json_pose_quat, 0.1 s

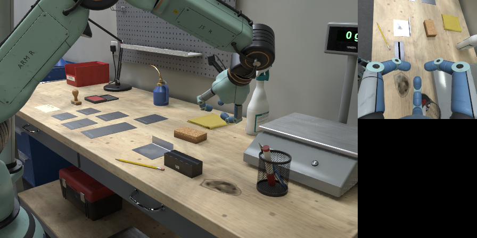R 462 301 196, -27 62 -73, 96 27 -11, 32, tips 0 -24 133, 21 12 132, -21 12 132. Camera 390 -602 456, -3 95 -30, 100 4 0
{"arm": {"position": [0.462, 0.301, 0.196], "rotation": [0.320, -0.577, -0.731, -0.175], "gripper": 0.032, "thumb": [0.000, -0.024, 0.133], "index": [0.021, 0.012, 0.132], "middle": [-0.021, 0.012, 0.132]}}

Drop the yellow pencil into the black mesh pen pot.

{"arm": {"position": [0.408, 0.317, 0.188], "rotation": [0.267, -0.536, -0.795, -0.100], "index": [0.021, 0.012, 0.133], "middle": [-0.021, 0.012, 0.133]}}
